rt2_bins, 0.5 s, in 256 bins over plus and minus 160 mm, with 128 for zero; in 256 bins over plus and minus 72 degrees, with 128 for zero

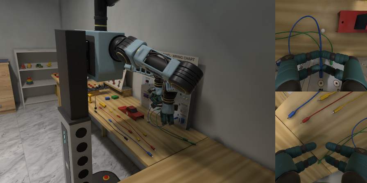R 304 -274 112, 0 0 -100, 58 82 0, 18, tips 19 -17 109, 19 17 109, -19 17 109, -19 -17 109. L 442 -50 122, 0 0 -100, 0 100 0, 0, tips 19 5 110, 19 -8 110, -19 -9 109, -19 9 108. Base. Camera -366 -887 593, 57 76 -31, 81 -59 5

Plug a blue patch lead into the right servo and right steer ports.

0 128 128 128 128 128 128 214 128 128 128 128 128 128 128 128 128 128 128 128 135 128 128 128 127 127 255 128 128 128 128 128 128 128 128 128 128 128 128 128 128 128
